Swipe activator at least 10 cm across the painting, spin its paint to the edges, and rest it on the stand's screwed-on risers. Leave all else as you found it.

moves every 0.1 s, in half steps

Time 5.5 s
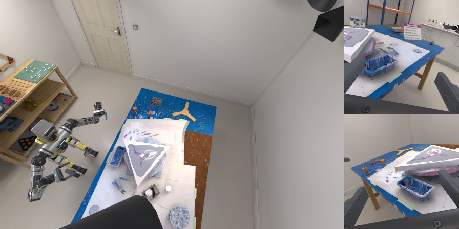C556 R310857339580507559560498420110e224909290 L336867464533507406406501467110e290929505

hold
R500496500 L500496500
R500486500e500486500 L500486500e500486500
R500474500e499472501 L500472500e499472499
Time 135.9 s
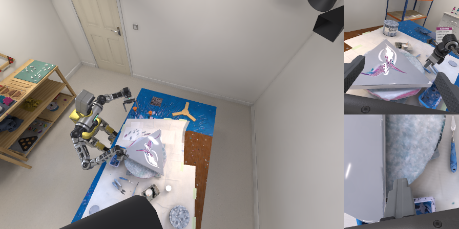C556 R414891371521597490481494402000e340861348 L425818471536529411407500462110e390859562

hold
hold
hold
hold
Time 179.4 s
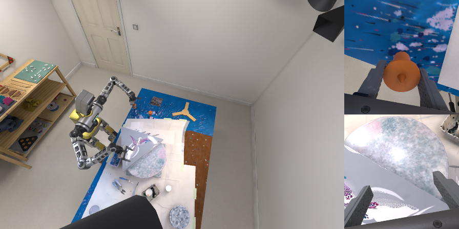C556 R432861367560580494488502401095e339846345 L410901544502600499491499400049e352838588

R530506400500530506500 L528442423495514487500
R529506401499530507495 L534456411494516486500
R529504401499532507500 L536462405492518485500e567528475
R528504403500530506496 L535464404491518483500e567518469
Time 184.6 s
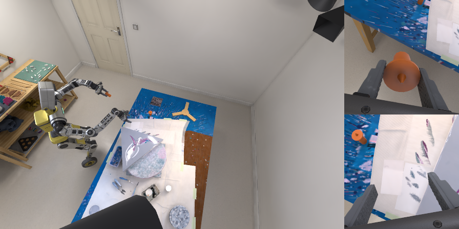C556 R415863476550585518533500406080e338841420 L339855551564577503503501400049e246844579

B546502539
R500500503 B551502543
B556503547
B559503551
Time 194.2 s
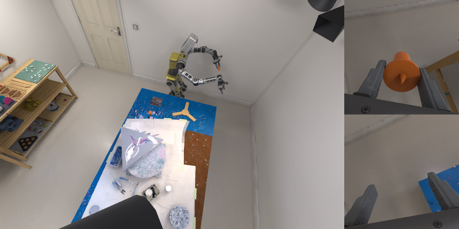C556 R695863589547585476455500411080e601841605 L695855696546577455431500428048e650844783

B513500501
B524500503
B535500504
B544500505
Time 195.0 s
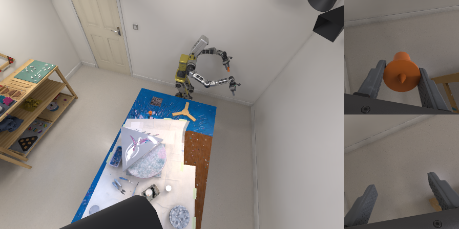C556 R735863585548585478458500409080e637841599 L732855692548577457433500426048e681844778

B566500507
B565500507
B562501507
B557501507
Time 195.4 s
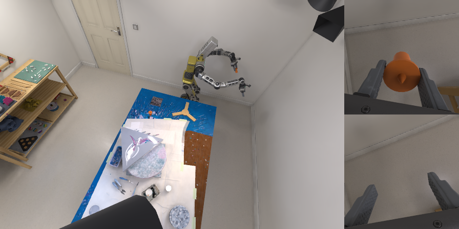C556 R766863583548585479460500408080e668841595 L760855690548577458435500424048e708844774

B551500506
B544500505
B535500504
B525500503
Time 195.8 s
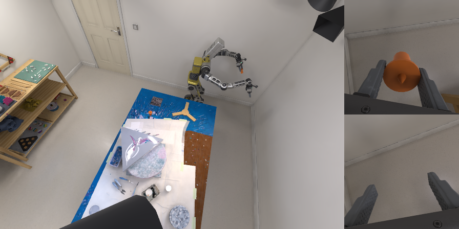C556 R786863582548585480461500408080e689841592 L779855689549577459436500423048e727844772

B515500502
hold
B502500498
B505500494
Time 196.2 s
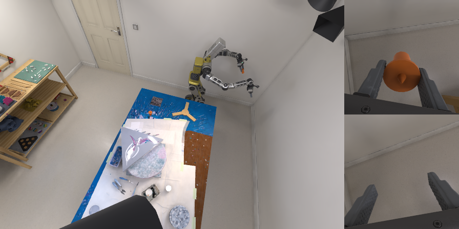C556 R788863581549585479461500408080e694841592 L781855688549576458436500423048e731844772

B511500491
B515500488
B519500484
B523500481
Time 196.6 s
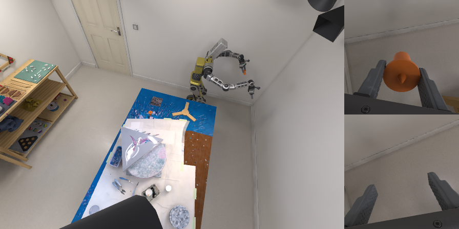C556 R790863574548585477457500410080e695841588 L787855681547576456433500426048e739844767

B526499478
R501502499 L501500499 B529499475
R499500499 B533499472
B537499468
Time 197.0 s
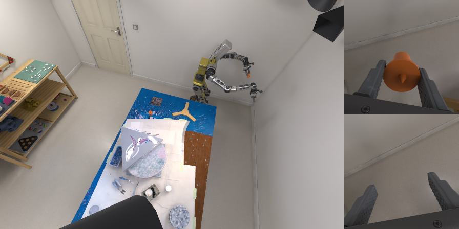C556 R792863559546585474450500413080e699841582 L799855666544577453427500432048e756844756

L501502499 B540499465
B543499463
R499500499 B546498461
B549498458
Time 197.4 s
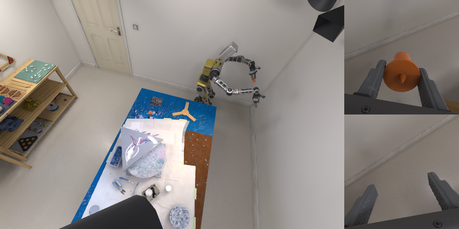C556 R794863537542585468440500420080e704841571 L813855642538577448419500441048e781844738

B552498455
B555498452
B557497450
B560497448
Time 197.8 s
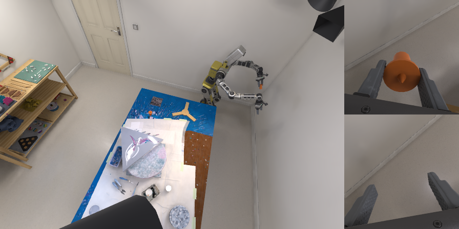C556 R791863510537585462429500430080e707841557 L826855611530577443411500454048e808844711

B562497447
B564497445
L499500499 B566496443
B568496441
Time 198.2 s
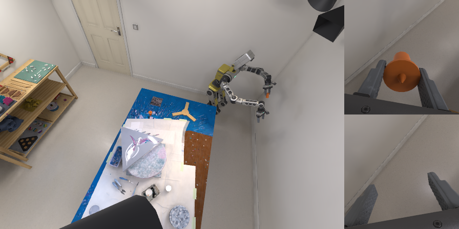C556 R784863479530585457418500443080e710841540 L835855572519577439405500470048e835844675

B569496440
R499500499 B571496439
B572496438
B573496437
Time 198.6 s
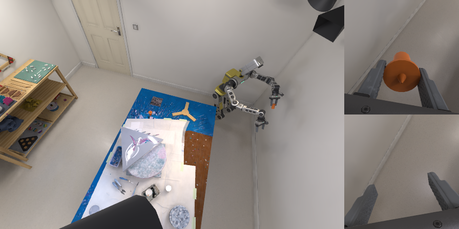C556 R770863446521585452409500459080e708841521 L838855529507577436401500488048e857844630

B573496436
B574496436
B574495436
B575495436
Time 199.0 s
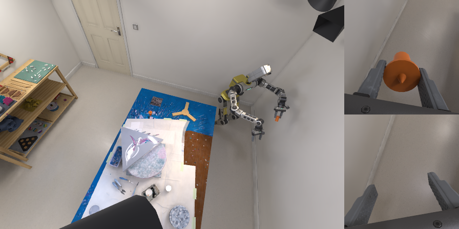C556 R749863416511585448402500478080e703841502 L832855484495577436400500508048e870844579

B575496435
B574496436
B573495436
B573495437
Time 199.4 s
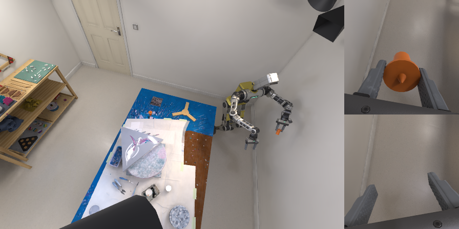C556 R722863391501585447400500498080e695841484 L817855441482577438404500528048e874844527

B572496438
B571496439
B570496440
B568497441
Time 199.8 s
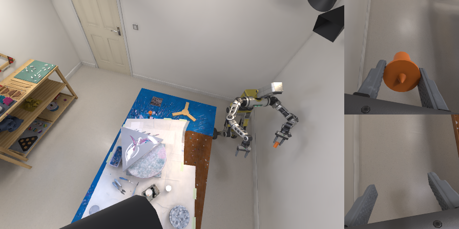C556 R693863372491585448401500517080e683841468 L796855403471577443411500545048e867844477

B566497442
B564497444
B563497446
B561497448
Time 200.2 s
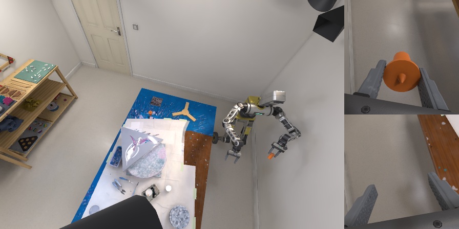C556 R664863360482585450406500533080e670841457 L770855373461577449420500560048e853844433

B558497450
R500500500 B555497452
B553498454
B550498457
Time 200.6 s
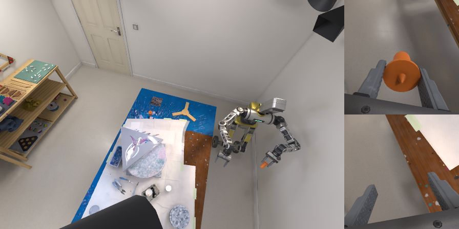C556 R638863354475585453412500547080e658841448 L744855352454577455429500571048e834844398

B547498460
R501500501 L501498501 B544498462
B540499465
B537499468
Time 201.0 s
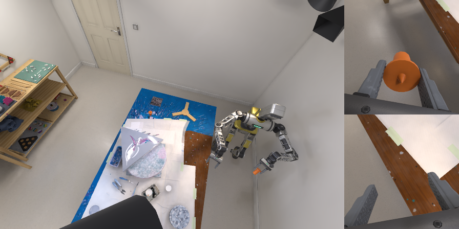C556 R617863352470585456417500556080e647841443 L723855337450577460438500578048e817844372

B534499471
B530499474
B526500477
B523500480
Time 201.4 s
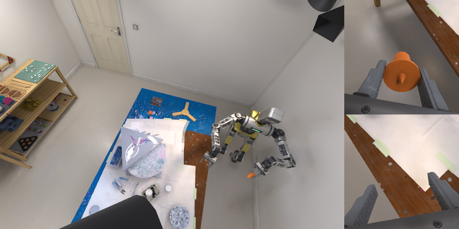C556 R603863352467585459422500563080e639841441 L707855329447577464444500583048e802844356

R501498499 B519500483
L501500499 B515500487
B511500491
R503498500 B507500494
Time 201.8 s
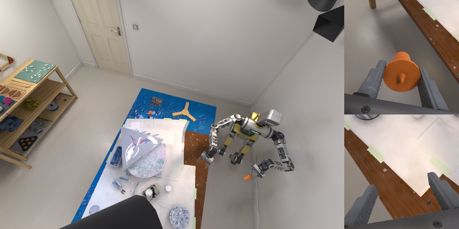C556 R596863352465585460425500566080e635841439 L699855325445577466447500585048e795844348

B504500497
hold
hold
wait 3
B501500500
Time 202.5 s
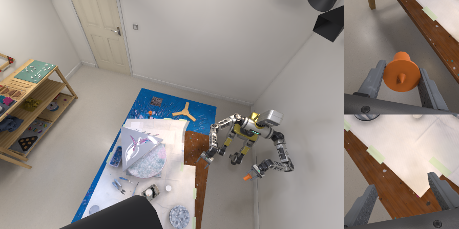C556 R596863352465585460425500566080e635841439 L699855325445577466447500585048e794844347

B508500501
B519500503
B531500505
B542500507
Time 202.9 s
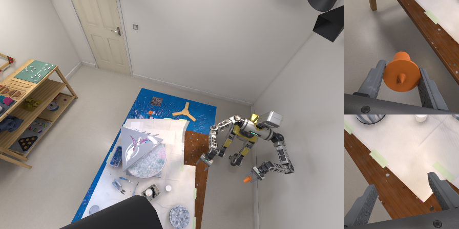C556 R593863344465585460424500565080e631841431 L697855318445576466447500585048e791844340

B550500508
B557501509
B562501510
B564501511
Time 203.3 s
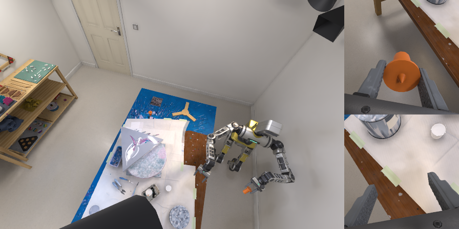C556 R585863318467585459422500563080e621841406 L689855295446577464444500583048e783844319

B563501511
B561500510
B557500509
B551500508
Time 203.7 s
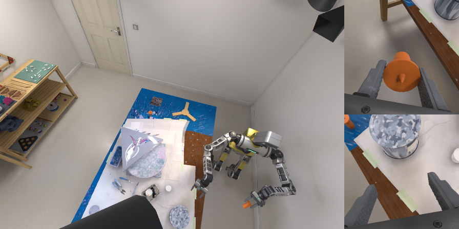C556 R577863288468585458420500561080e610841377 L682855268448577463442500581048e775844296

B542501507
B532501506
B521500504
B509500501
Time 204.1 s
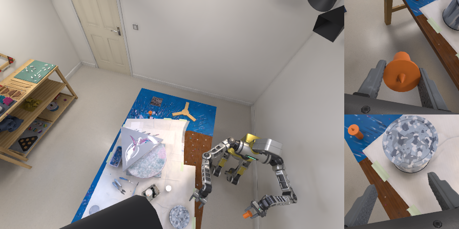C556 R573863271469585458419500559080e605841361 L678855253448577462440500580048e771844283

B506500501
B514500505
B527500509
B540500512
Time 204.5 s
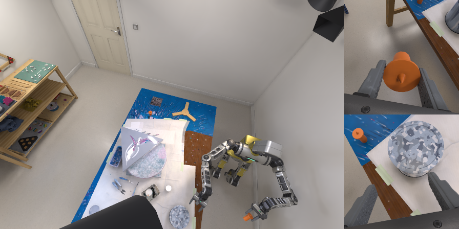C556 R572863264469585457419500558080e603841354 L678854248449576461439500579048e770844278

B550500515
B557501517
B561501518
B563501519
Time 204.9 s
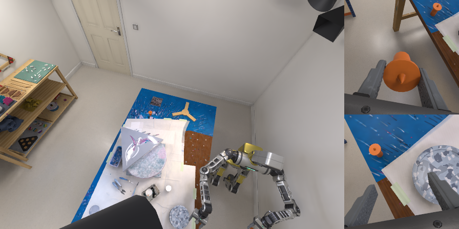C556 R570863234471585455416500554080e596841326 L676855223451577459435500576048e767844258

B562501520
B559501519
B553501517
B546501514
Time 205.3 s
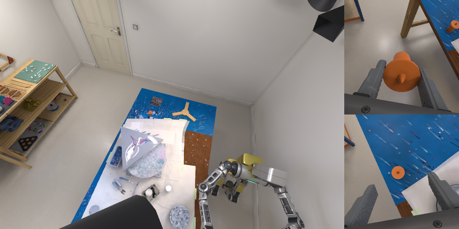C556 R569863201474585454413500549080e590841294 L676855196453577456431500572048e765844237

B536501511
B524500507
B512500504
hold
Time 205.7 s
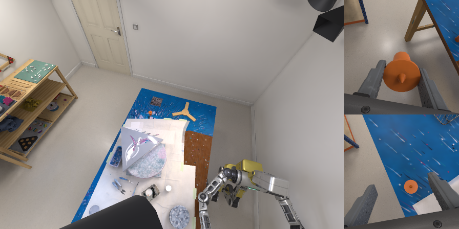C556 R570863186475585454412500547080e588841280 L676855184454577455429500571048e764844227

hold
hold
hold
hold
hold
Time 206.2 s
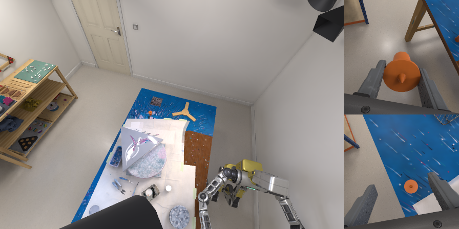C556 R570863187475585453412500547080e588841280 L677855184454577455429500571048e764844227

R500506503
R502538510499500501500
R501574520496502502500
R499592524496502502500
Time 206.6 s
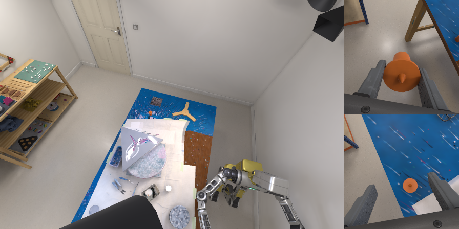C556 R570871189474584452412500547080e585846284 L677855184454577455429500571048e764844227

R501592523496502502500
R502592524496500502500
R502584524497500503500
R500552514
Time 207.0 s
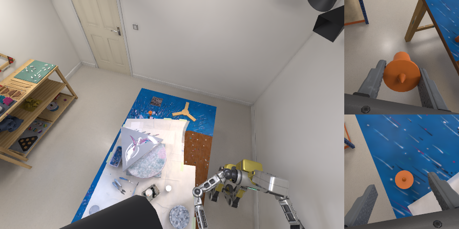C556 R570891194472582450412500548080e580856293 L677855184454577455429500571048e764844227

hold
hold
hold
R500526494499500499500
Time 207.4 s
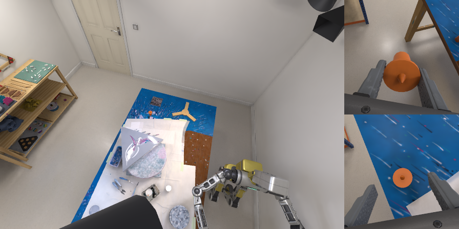C556 R570893194472582450412500548080e580857293 L677855184454577455429500571048e764844227

R497556486499500499497
R494584480
R493594475
R492582476
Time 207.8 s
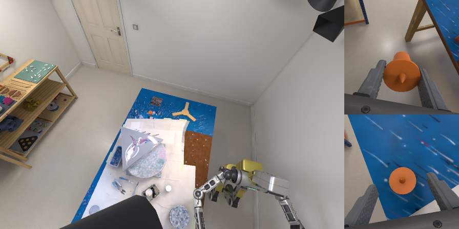C556 R569912190473582450412500548077e584863290 L677855184454577455429500571048e764844227

R491562478
R489544482
R492530485
R496516493
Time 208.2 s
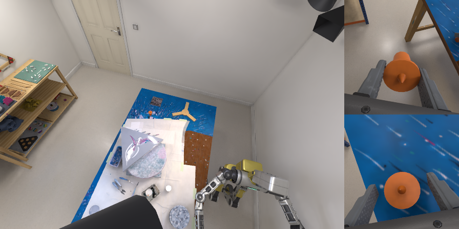C556 R567921186473582450412500548077e589867285 L677855184454577455429500571048e764844227

hold
hold
R500498500500500500460
R500500500500500500460
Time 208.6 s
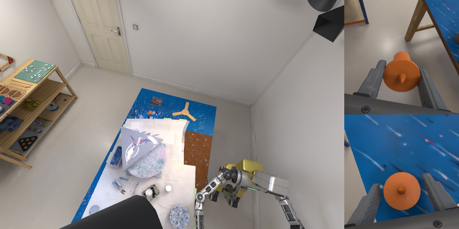C556 R567921186473582450412500548051e589867285 L677855184454577455429500571048e764844227

R500500500500500500460
R500500500500500500490
R500500500500500500490
R500500500500500500490
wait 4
R503474503
R504446507
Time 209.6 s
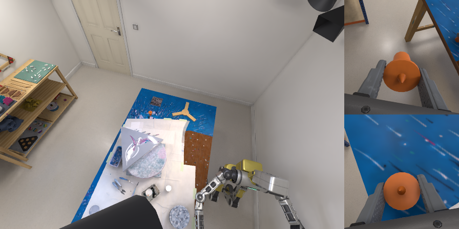C556 R568919186473582450412500548048e588866285 L677855184454577455429500571048e764844227

R505420510
R508406512
R513402515500498500500
R520404516500496500500
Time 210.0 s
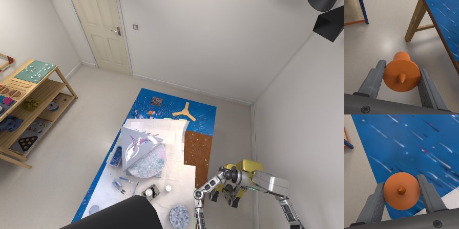C556 R569900189473582449412500547048e583859289 L677855184454577455429500571048e764844227

R536412517497490500500
R554420518497486500500
R570432522497482500500
R581442521497478500500
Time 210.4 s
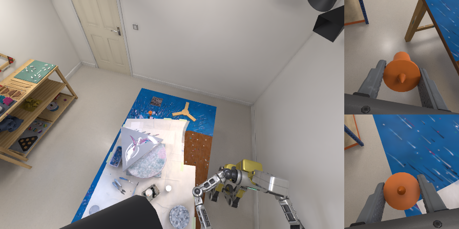C556 R581882193478581445408501538048e580854293 L677855184454577455429500571048e764844227

R587446521496474502500
R587448521496474502500
R587450521497476500500
R587448521497476500500e501478493
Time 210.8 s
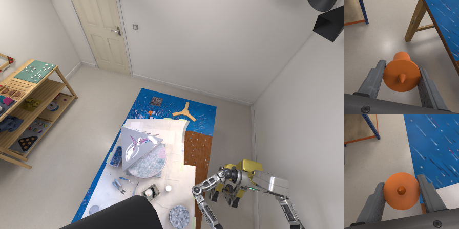C556 R600870198488579439402500520048e579851294 L677855184454577455429500571048e764844227

R587448521496474502500
R584450521496476502500
R570458519497480500500
R553470514499486499500
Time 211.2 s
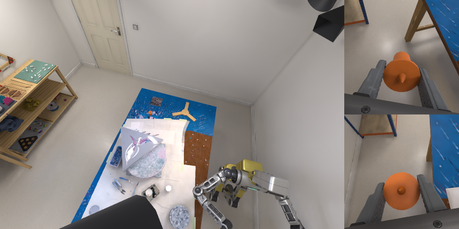C556 R617860203498577436400500503048e580847291 L677855184454577455429500571048e764844227

R529484507499492499500
hold
R499500499
R499500499
